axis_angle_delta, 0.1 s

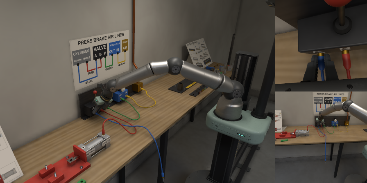R 524 -646 907, 21 -49 -84, -97 0 -24, 12. Camera 1304 294 1598, -71 -56 -42, -62 78 2

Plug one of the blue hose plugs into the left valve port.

position: 0.0 0.1 0.0; gripper: 0.0
